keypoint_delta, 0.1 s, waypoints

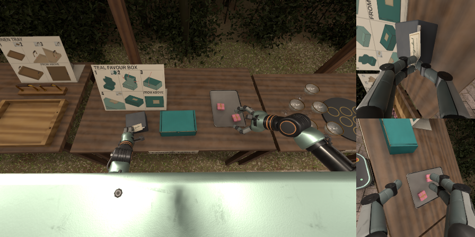R 288 599 318, -42 76 50, 22 -45 87, 57, tips 0 -38 145, 12 37 147, -12 36 147. L -267 731 308, -16 64 75, 14 76 -63, 0, tips 0 7 145, 12 -6 146, -12 -6 146. Base. Camera 825, 0 88 47, 100 0 0

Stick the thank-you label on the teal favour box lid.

R499500500500502495503498503t500500500i500500500m500500500 L501497500499500499500500499t500490496i500506498m500506497 B499500500
